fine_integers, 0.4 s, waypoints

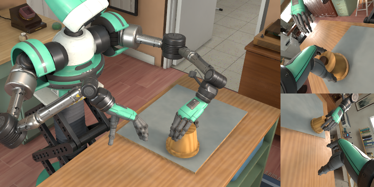R 520 -178 1039, 30 -16 -94, 49 87 1, 93, tips 15 -8 124, 21 98 127, 4 102 125, -12 102 122, -27 100 104. L 578 64 973, 0 -1 -100, 24 97 -1, 96, tips 15 10 124, 21 -104 125, 4 -105 125, -12 -105 122, -28 -104 102. Base. Camera 1216 -888 1877, -56 62 -55, 73 69 3
51961,-17754,103887,7158,27052,-1183,9343,1512,-842,12419,2097,9776,12661,388,10227,12534,-1226,10247,12201,-2745,10048,10438,57768,6353,97255,3722,31151,-156,9600,1512,1027,12355,2109,-10421,12467,403,-10481,12529,-1218,-10505,12171,-2784,-10424,10228,0,0,0

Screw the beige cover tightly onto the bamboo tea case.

51979,-17652,103890,7156,27051,-1198,9409,1516,-848,12433,2119,10177,12594,392,10243,12533,-1220,10216,12194,-2760,10176,10406,57617,6291,98114,-7051,30609,-129,9555,1506,969,12362,2032,-10421,12433,410,-10457,12524,-1212,-10506,12173,-2817,-10380,10241,11,-6,0
